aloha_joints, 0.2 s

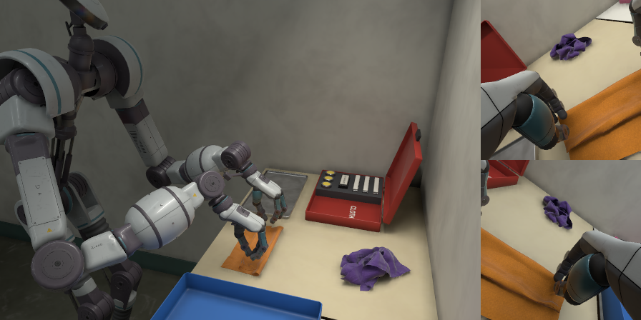R joints 49 30 -53 113 9 -83 56, 652 -42 56, 7 -1 -100, 100 1 7, 0, tips 22 50 152, 30 67 153, 6 69 154. L joints 26 17 -14 117 6 -81 20, 648 177 56, 6 0 -100, -100 0 -6, 11, tips 22 -43 152, 30 -74 153, 6 -76 154. Torso joints 511. Base. Camera 974 -1063 802, -30 87 -38, 94 33 0
[0.453, 0.290, -0.244, 2.039, 0.097, -1.406, 0.350, 0.09, 0.022, -0.043, 0.152, 0.030, -0.074, 0.153, 0.006, -0.076, 0.154, 0.854, 0.520, -0.926, 1.976, 0.149, -1.449, 0.984, 0.00, 0.022, 0.050, 0.152, 0.030, 0.067, 0.153, 0.006, 0.069, 0.154, 0.511, 0.000, 0.000, 0.000]

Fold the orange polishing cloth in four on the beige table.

[0.485, 0.282, -0.249, 1.980, 0.115, -1.420, 0.341, 0.16, 0.022, -0.038, 0.153, 0.030, -0.078, 0.155, 0.006, -0.078, 0.155, 0.869, 0.503, -0.921, 1.918, 0.196, -1.434, 0.966, 0.04, 0.021, 0.045, 0.153, 0.030, 0.071, 0.154, 0.006, 0.072, 0.154, 0.511, 0.000, 0.000, 0.000]
